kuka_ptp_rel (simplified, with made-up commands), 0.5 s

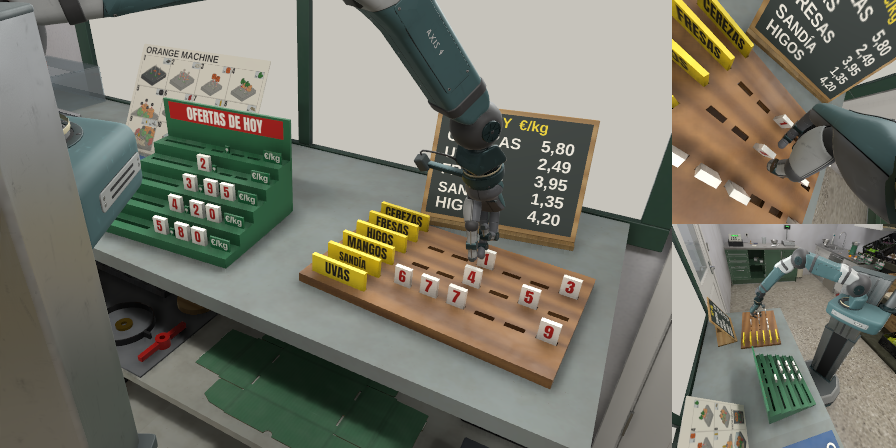R joints 66 69 70 21 -31, 319 -580 85, -37 7 -93, 72 -60 -34, 12, tips 15 28 124, 15 66 126, 7 44 74. Torso joints 844. Base. Camera -441 -326 567, 87 -1 -49, 0 -100 2

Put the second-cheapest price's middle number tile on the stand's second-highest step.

PTP_REL {A1 0.07, A2 3.36, A3 -1.97, A4 -1.39, A5 -0.07}
GRIP(12.0)
